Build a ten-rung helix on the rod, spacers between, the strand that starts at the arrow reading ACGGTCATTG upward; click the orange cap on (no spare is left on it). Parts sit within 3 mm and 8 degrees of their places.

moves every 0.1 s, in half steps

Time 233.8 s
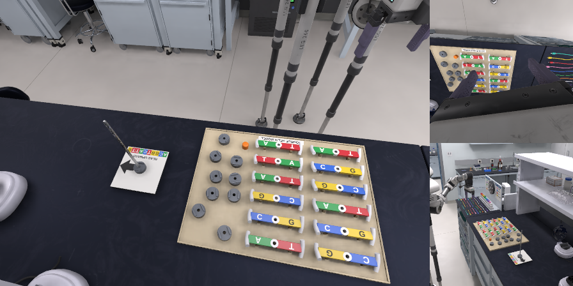C557 R592586362500600500599500511110e674563375

hold
R500494500
R500480500e500482500
R500464500e500464500
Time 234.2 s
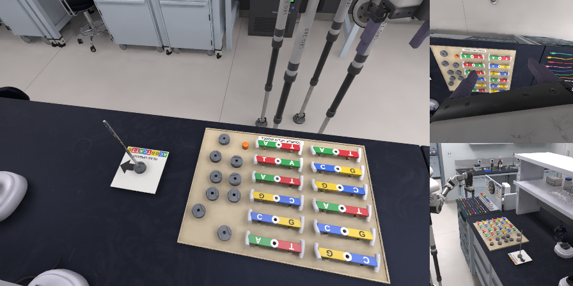C557 R593584362500600500599500511110e673561376

R500454500e500454500
R500456500e500456500
R500466500e503462499
R500482500e503478499
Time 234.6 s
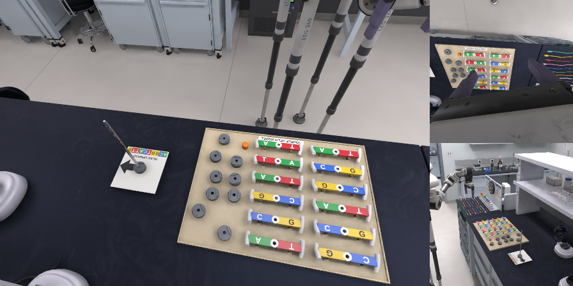C557 R592575362500600500599500511110e673552375

hold
hold
hold
hold
hold
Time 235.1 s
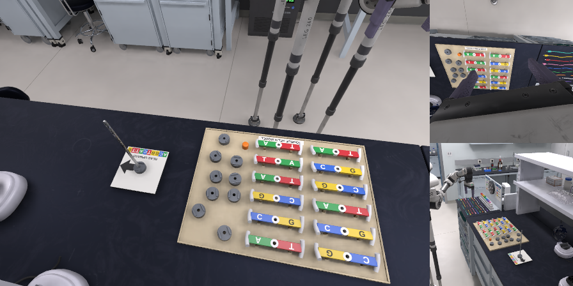C557 R593574362500600500599500511110e674551375

B500496497
B501489492
B501482487
B502477483
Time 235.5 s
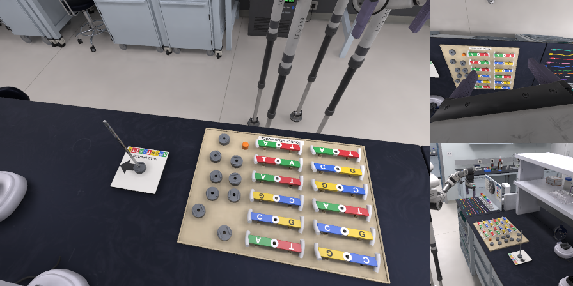C557 R583574361500600500600500508110e667551374

B502472480
B502467477
B502463474
B502460471
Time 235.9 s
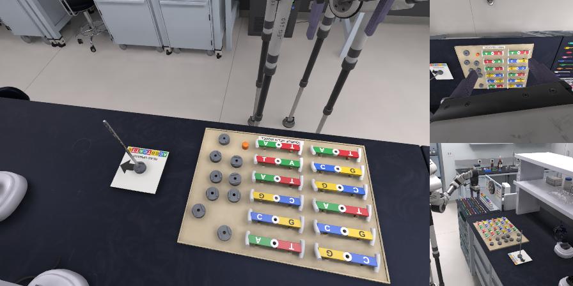C557 R559574362500600500600500501110e645551368

B502459470
B502459470
B502460471
B502462472
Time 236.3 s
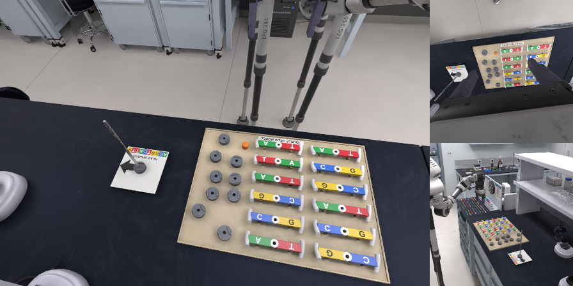C557 R533574365500600500600500493110e615551364

B502464474
B502468477
B501473480
B501478484
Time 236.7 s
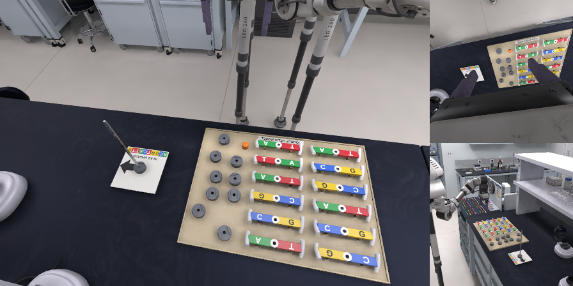C557 R509574369500600500599500486110e591551362

B501484488
B501491493
hold
hold
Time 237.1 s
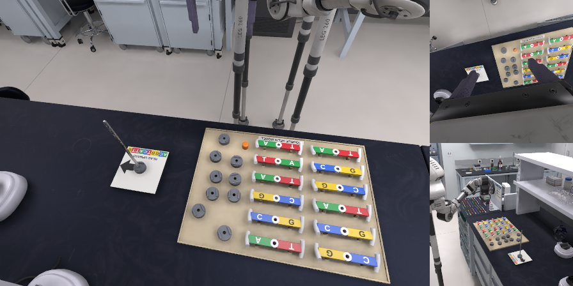C557 R502574370500600500599500484110e584551362

hold
hold
hold
hold
hold
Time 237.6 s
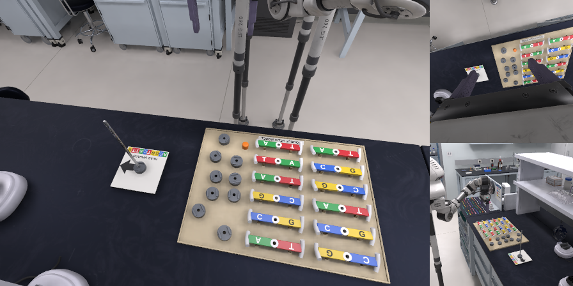C557 R502574370500600500599500484110e584551362

R507508498502494501460
R515520495504488500460
R525536490509478499460
R535548487511470498500
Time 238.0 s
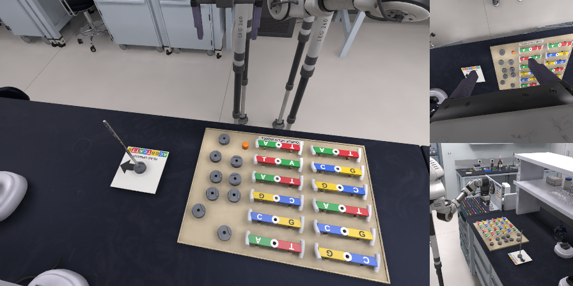C557 R505578369500600504600500493105e588554362

R540554485513466500460
R542556484515466501460
R540556483515464501460e561528525
R540556485514464503473e565504543
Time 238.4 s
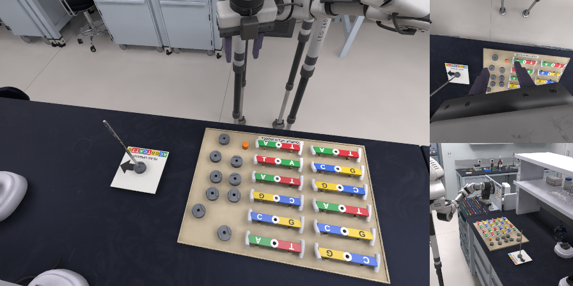C557 R514590366497599514598500519047e600561366

R540556485514464503500e563510543
R540556483513464505500e558532534
R539556482512464507500e554540533
R539556482512464507500e551544534
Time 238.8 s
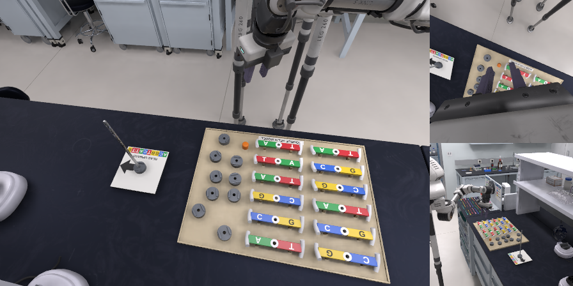C557 R523603363489597522590500545034e613566374

R539554482511464506500
R539556482511464506500
R537556482510464508500
R537556482511464511500
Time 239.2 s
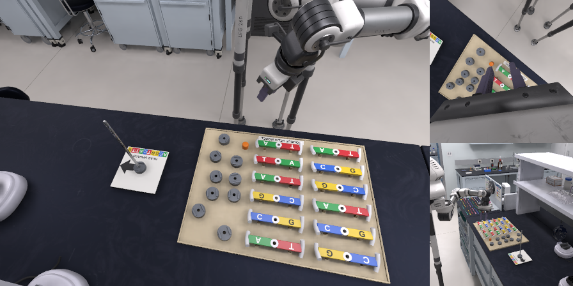C557 R531615359477594525574500567034e624577383

R537556480509464510500
R537554480509464510500
R537554480507466511500
R537556480507466511500
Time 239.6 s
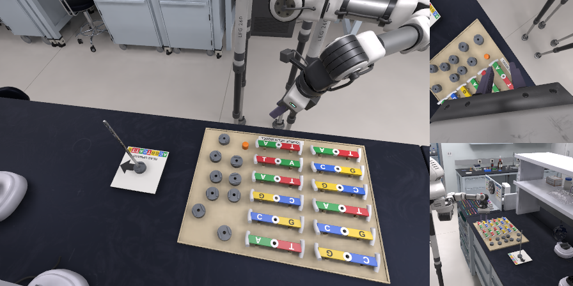C557 R539627355463590523554500584034e632588394

R537556480507464511500
R538554478506464513500
R536550477504466512500
R534546478502468511500e516534555
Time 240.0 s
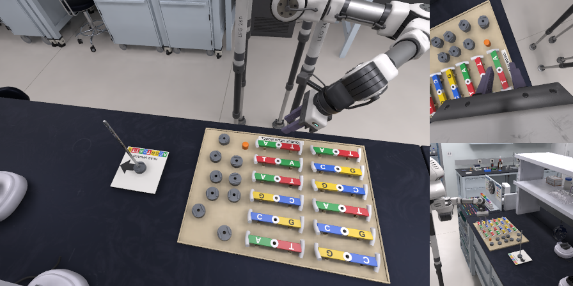C557 R547639351449585516530500595034e637599407

R525536484502476507500
R517526489502484505500
R511516493500490504500
R506508496499494502500
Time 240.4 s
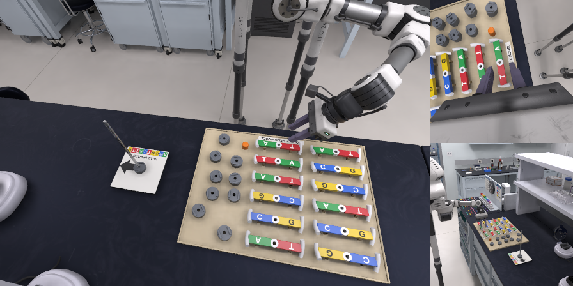C557 R551645348444582510517500599034e639603414

R503502499
hold
hold
R494512498500502500500
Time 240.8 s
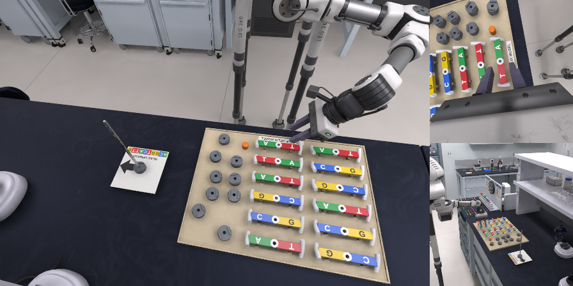C557 R552646348443582509515500599034e639603414

R487526495500504500500
R487542495500504500500
R491552495500504500500
R495550496
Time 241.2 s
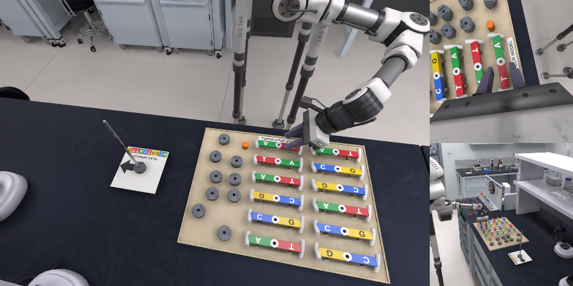C557 R549655347444582511519500598034e637607412

R496540499
R500528500
R502516501
hold
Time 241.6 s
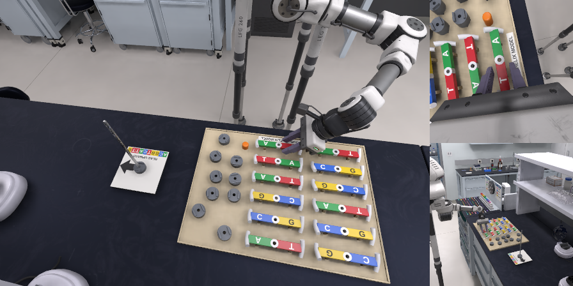C557 R549661347444582511519500598034e637610412

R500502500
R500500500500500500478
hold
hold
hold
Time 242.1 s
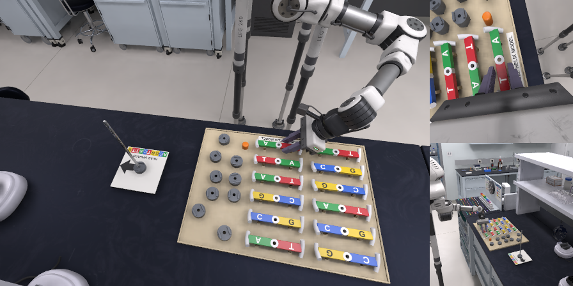C557 R549661347444582511519500598021e637610412

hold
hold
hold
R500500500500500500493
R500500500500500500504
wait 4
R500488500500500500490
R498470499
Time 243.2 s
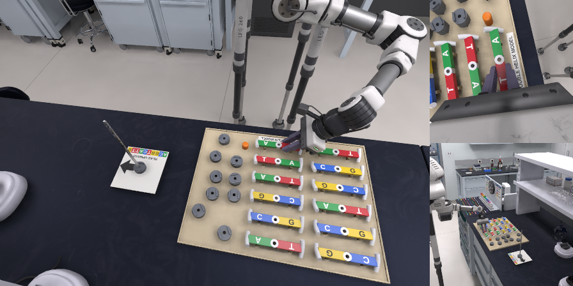C557 R549660347444582511519500598019e637610412

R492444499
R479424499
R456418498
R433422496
